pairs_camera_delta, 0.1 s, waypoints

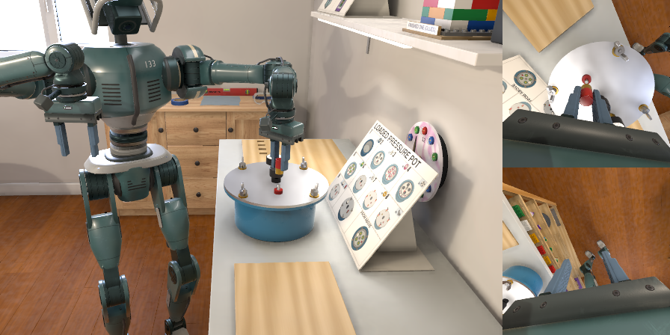R -392 -39 953, -1 92 39, -100 -3 3, 58. L 75 -8 1097, -1 92 40, -73 -28 63, 21. Base. Camera 635, 1 -92 -39

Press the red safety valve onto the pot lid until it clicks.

R: position x=+0 y=+0 z=+0 rotation rx=-0.2 ry=-0.3 rz=-0.2 | L: position x=+0 y=+20 z=+10 rotation rx=+0.1 ry=-0.4 rz=+0.6 grip=-21 | base forward=+0 left=+0 turn_left=+0.0
